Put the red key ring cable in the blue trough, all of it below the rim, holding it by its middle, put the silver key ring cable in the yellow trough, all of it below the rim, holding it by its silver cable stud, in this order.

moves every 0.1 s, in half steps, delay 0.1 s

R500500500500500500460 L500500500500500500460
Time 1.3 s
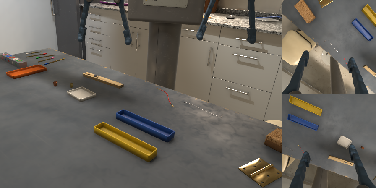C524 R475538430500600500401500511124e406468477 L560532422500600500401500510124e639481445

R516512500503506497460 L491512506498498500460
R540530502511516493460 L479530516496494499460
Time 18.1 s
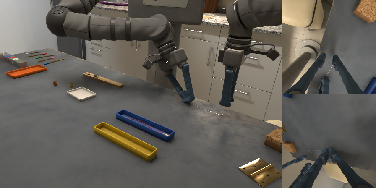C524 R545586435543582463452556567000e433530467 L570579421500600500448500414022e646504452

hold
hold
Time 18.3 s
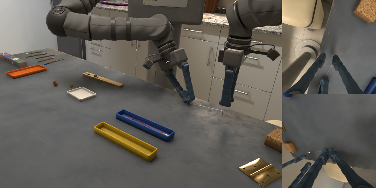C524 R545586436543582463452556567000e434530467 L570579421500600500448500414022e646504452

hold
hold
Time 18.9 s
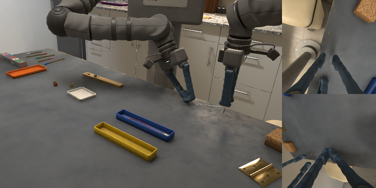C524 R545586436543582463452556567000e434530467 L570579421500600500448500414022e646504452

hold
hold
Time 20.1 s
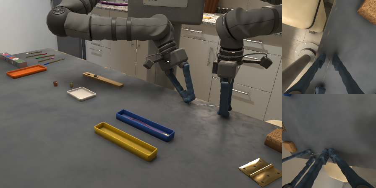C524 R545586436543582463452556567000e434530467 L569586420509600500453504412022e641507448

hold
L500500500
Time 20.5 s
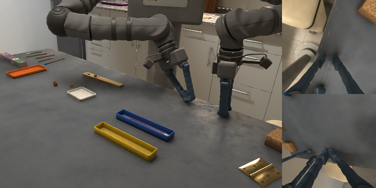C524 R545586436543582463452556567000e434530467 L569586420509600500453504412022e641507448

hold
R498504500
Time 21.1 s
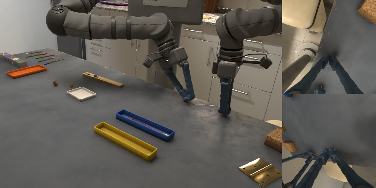C524 R545584436543582463452556568000e433529466 L569586420509600500453504412001e641507448

R447428534 L500426500
R447438534 L500424500
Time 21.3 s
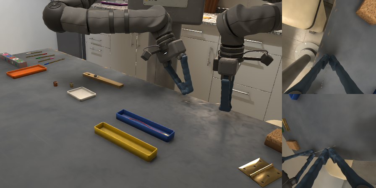C524 R542578438543582463452556567000e430525466 L569583420508600500453504412001e641505448

R463460524 L500446500
R480480511 L500472500
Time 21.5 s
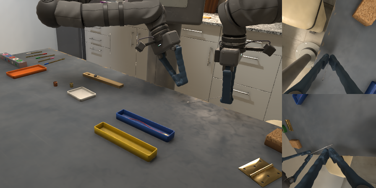C524 R537572441543582463452556567000e426522467 L569576420508600499453503412001e642501448

hold
hold
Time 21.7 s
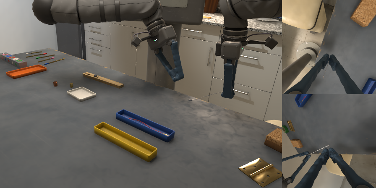C524 R535569443543582463452556568000e423520468 L569572420508600500453504412001e642500448

hold
hold
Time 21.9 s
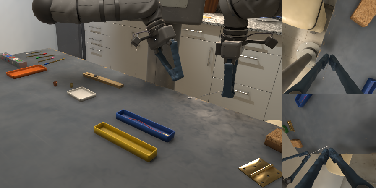C524 R535569443543582463452556568000e423520467 L569572420509600500453504412001e642499448

hold
hold
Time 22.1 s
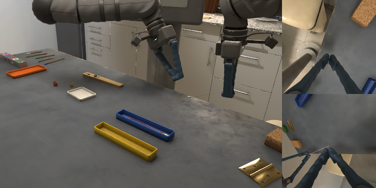C524 R535569443543582463452556568000e423520467 L569572420509600500453504412001e642499448

hold
hold
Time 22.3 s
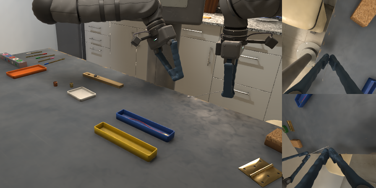C524 R535569443543582463452555568000e423520467 L569572420509600500453504412001e642499448

R463488501502490508540 L474488480497502503500
R426478500503480518540 L448476458491504506500
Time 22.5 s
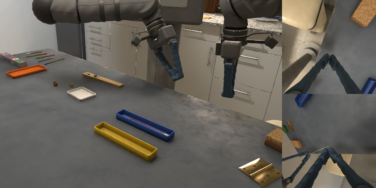C524 R535569443543582463452555568000e423520467 L569572420509600500453504412001e642499448

R394468498502472524540 L421468435488504511500
R385468501505470526540 L409470426486506512500e439504462
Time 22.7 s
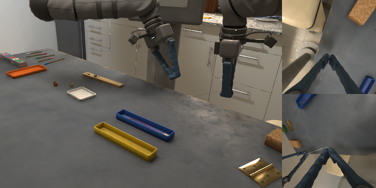C524 R530568443541584466446553565000e419516468 L566571417507600498452502412001e640499446

R383466501505468526540 L403474420485506514500
R381466502506466525529 L399480419485506514500
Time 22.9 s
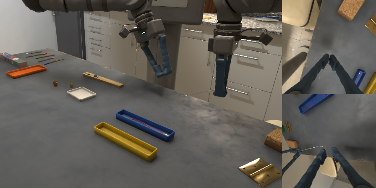C524 R520565443538587470437548561031e412509471 L559568411504600495451497413001e635499442

R381466502506466525500 L398486417485506514500
R380466500508466525500 L398492417483506515500
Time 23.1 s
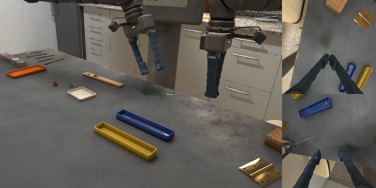C524 R510562443534590474428543555060e406502475 L550566404500600491449492414001e628499439

R380466500510464522500 L398498415483508515500
R380466500510464522500 L398500417483508515500
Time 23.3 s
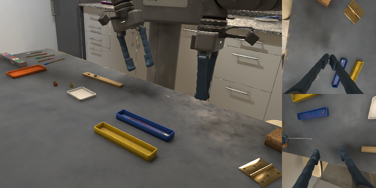C524 R500559443530593479420536548060e400496480 L541565397496599487448487416001e622500436

R381466502510464522500 L398504417483506513500
R381466502511464520500 L398508417481506513500
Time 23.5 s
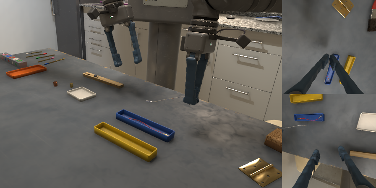C524 R490556443526595484413530539060e396491485 L533565390492598483447481417001e615501434

R383466501511466520500 L398514417481506513500e416532488
R391468501511468518500 L401518418483506513500
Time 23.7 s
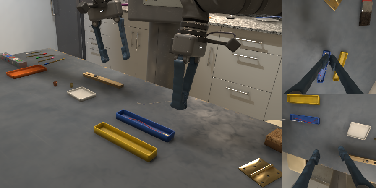C524 R480553443522597489408524531060e392486490 L524565383488597478446475419001e607503432

R426478500507476513500 L414522429485506512500
R461488500506488507500 L432520443486504510500
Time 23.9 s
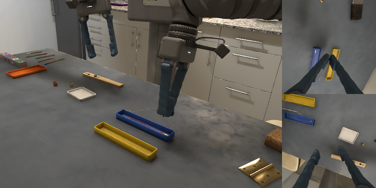C524 R470551443518598494404518522060e390483494 L515567375484595474446470422001e600505431

L458516463
hold
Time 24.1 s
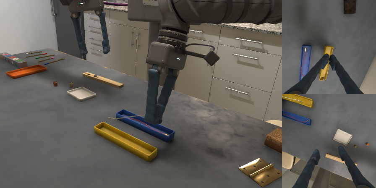C524 R465549443516599497403516517060e389481496 L509569370481594471445465424001e594507431

hold
hold
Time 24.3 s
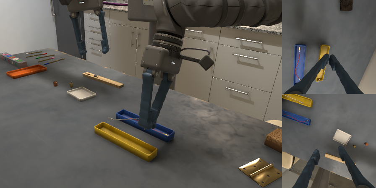C524 R465549443515599498403515517060e389481495 L506570368480593469446463424001e591508431

hold
hold
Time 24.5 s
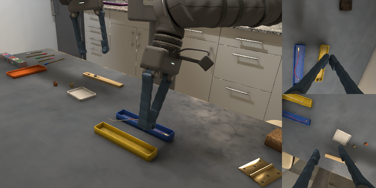C524 R465549443515599498403515517060e389481495 L506570368480593469446463425001e591508431

hold
hold
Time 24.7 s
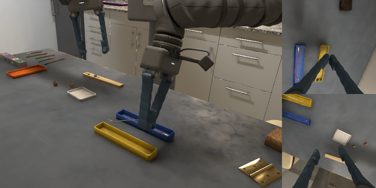C524 R465549443515599498403515517060e389481495 L506570368480593469446463425001e591509431

L499514496500494500500
L498528492500490500500
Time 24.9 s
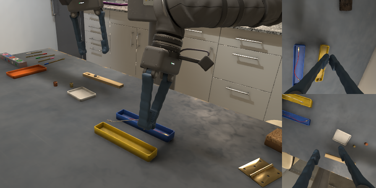C524 R465549443515599497403515517060e389481495 L506570368480593469446463425001e591509431

L498538490500490500500
L496540491
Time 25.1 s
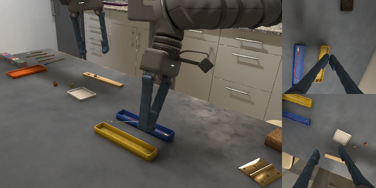C524 R465549443515599497403515517060e389481495 L506572367480593469448463423001e590509431

L498538492
L500536494
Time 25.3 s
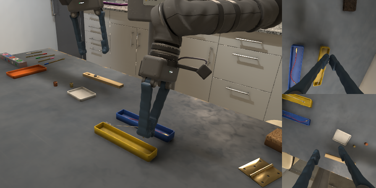C524 R465549443515599497403515517060e389481495 L506575366481593468450463422001e589511431

L505532495
L505530497500500500510
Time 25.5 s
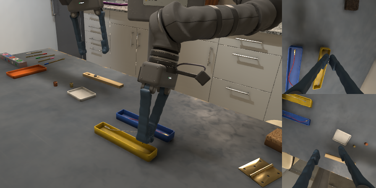C524 R465549443515599497403515517060e389481495 L506578366481593468450463422001e588513432

L503520497500500500507
L501510498
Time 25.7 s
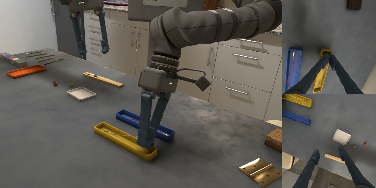C524 R465549443515599497403515517060e389481495 L506581365481593468450463422001e588514432

hold
hold
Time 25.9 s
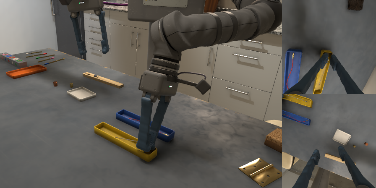C524 R465549443515599497403515517060e389481495 L506582365481593468450463422016e588515432

hold
L502498500
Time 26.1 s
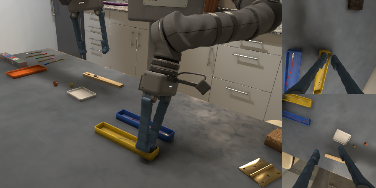C524 R465549443515599497403515517060e389481495 L506582365481593468450463422013e588515432

L508488500
L515474500
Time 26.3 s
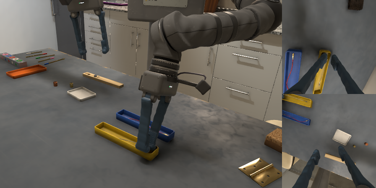C524 R465549443515599497403515517060e389481495 L506582365481593468450463422013e588515432

L517458502
L516446500
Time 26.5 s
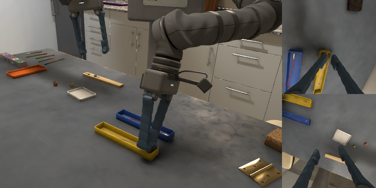C524 R465549443515599497403515517060e389481495 L507581365481593468450463422013e589514432

L511440501
L506440500e513474495
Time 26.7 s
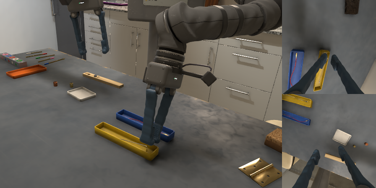C524 R465549443515599497403515517060e389481495 L509576365481593468450463422013e591511431

L502456500
L500478500500500500500
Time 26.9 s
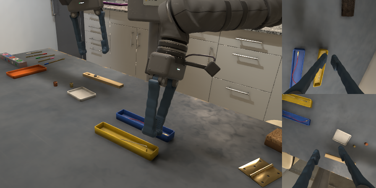C524 R465549443515599497403515517060e389481495 L510571365481593468450463422013e593509431

hold
hold
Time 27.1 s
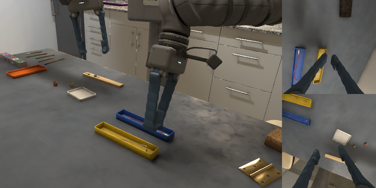C524 R465549443515599497403515517060e389481495 L510568365481593468450463422013e593508431

hold
L482510492504502499527
L465522486509504496500
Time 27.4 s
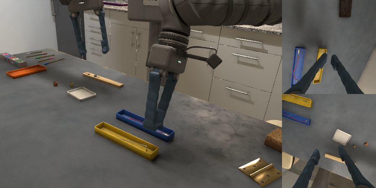C524 R465549443515599498403515517060e389481495 L510568365481593468450463422013e593508431

L451530479513506495500
L449534478513506493500
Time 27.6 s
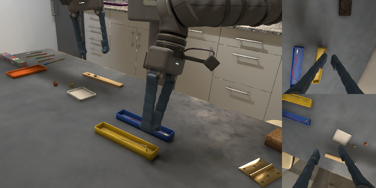C524 R465549443515599497403515517060e389481495 L507570364481594470449465422017e589508431

L453534479511506493500
L459536484509506494500
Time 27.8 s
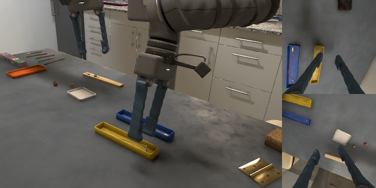C524 R465549443515599498403515517060e389481495 L503572362483595474447469421040e580507431

L475534490507504496500
L489530497
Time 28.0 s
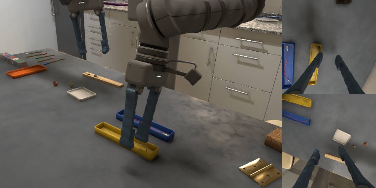C524 R465549443515599498403515517060e389481495 L499575361484596478445473421040e571507432

L500522506501500498500
L506514515503500497500
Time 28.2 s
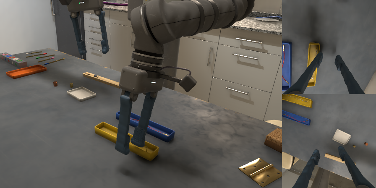C524 R465549443515599498403515517060e389481495 L498578360485597480444475421040e566508433

L507506519505500497500
L509504520507500496500
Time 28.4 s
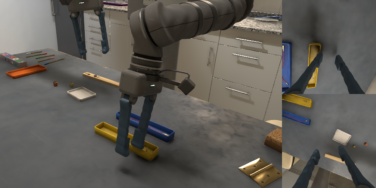C524 R465549443515599498403515517060e389481495 L498580361486597480443476421040e566508433

L506506523509500494500
L504508522509500494500
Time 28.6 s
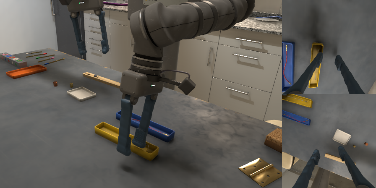C524 R465549443515599497403515517060e389481495 L499580363487598482443478421040e567508433

L501512518509500494500
L500514515
